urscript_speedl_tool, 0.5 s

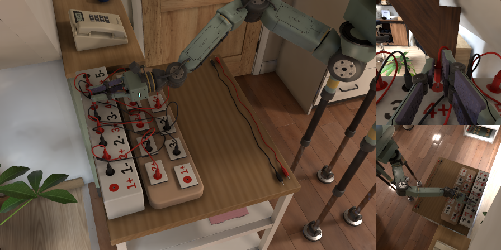R -241 777 798, -94 7 -32, -32 -2 95, 11. Base. Camera 920, 3 75 66, 100 -4 0

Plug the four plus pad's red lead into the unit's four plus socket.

speedl(in_tool([-0.014, 0.001, 0.006, 0.00, 0.00, 0.00]), a=5)
rq_move(254)
set_base([0.000, 0.000, 0.000])
